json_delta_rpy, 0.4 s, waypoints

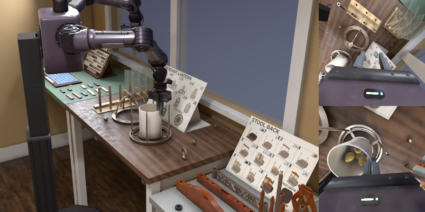R 505 -118 155, 0 0 -100, 68 -73 0, 3. L 499 330 366, 0 0 -100, 73 68 0, 42. Base. Camera -79 -1969 990, 28 88 -38, 95 -30 0

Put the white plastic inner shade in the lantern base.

{"right": {"position": {"x": -0.9, "y": 0.7, "z": -5.7}, "rotation": {"roll": -0.1, "pitch": -0.4, "yaw": -0.1}, "grip": 0.00}, "left": {"position": {"x": -0.1, "y": 0.0, "z": 0.0}}, "base": {"forward": -0.1, "left": 0.0, "turn_left": 0.0}}
